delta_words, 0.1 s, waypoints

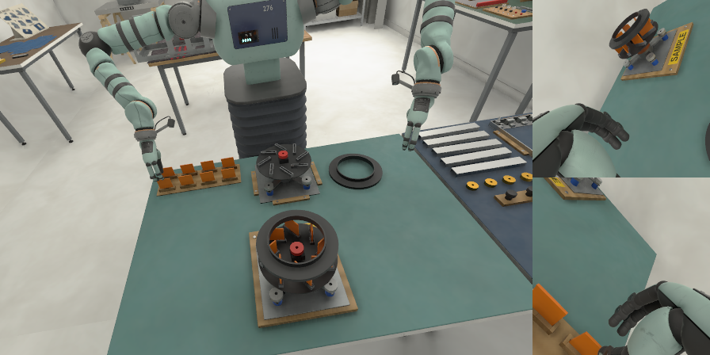R -404 564 673, -1 100 1, 11 1 -99, 21, tips 13 22 104, 20 55 105, 5 56 105. L 337 470 621, 0 100 0, 38 0 93, 46, tips 13 -10 104, 20 -68 105, 6 -69 105. Base. Camera 644, -7 67 74, 99 10 0

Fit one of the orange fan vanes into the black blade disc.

R down 25 ccw 1 close 10t500505500i500495500m500495500 L right 1 cw 1 open 1t502501500i500499500m499499500 B500500500
